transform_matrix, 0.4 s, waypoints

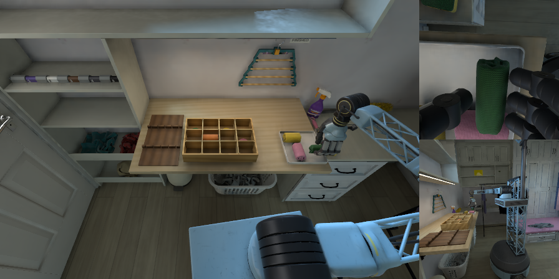R 512 -453 94, 0 0 -100, -99 15 0, 40, tips 0 -32 174, 30 31 177, 0 31 177, -30 32 178. Base. Camera 15 192 881, 62 -9 -78, -14 -99 0
matrix: -0.146 -0.989 0.004 0.512 -0.989 0.146 0.001 -0.453 -0.002 -0.004 -1.000 0.094; gripper: 0.040; thumb: 0.000 -0.032 0.174; index: 0.030 0.031 0.177; middle: 0.000 0.031 0.177; ring: -0.030 0.032 0.178
base: 0.000 0.000 0.000

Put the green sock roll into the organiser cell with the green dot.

matrix: -0.147 -0.985 0.094 0.530 -0.989 0.147 -0.012 -0.411 -0.002 -0.094 -0.996 0.164; gripper: 0.018; thumb: 0.000 -0.002 0.164; index: 0.030 0.014 0.173; middle: 0.000 0.014 0.173; ring: -0.030 0.013 0.172
